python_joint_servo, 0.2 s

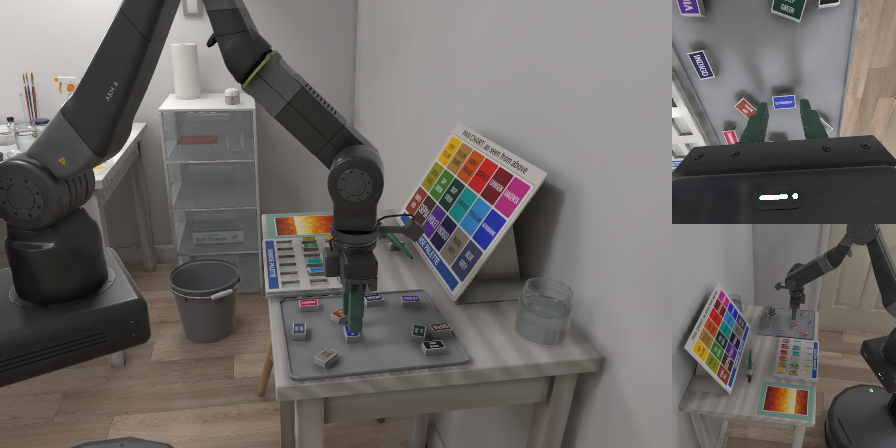R joints 39 46 87 0 48 -14, 417 -367 845, 0 0 -100, -41 -91 0, 39. Torso joints 431. Base. Camera 2 -936 1292, 51 77 -39, 83 -55 2
arm.servo_j([0.672, 0.796, 1.510, 0.002, 0.831, -0.248])
arm.gripper.move(0.039)
torso.move(0.431)
base.move(0.000, 0.000, 0.000)

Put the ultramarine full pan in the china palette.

arm.servo_j([0.673, 0.810, 1.512, 0.002, 0.815, -0.249])
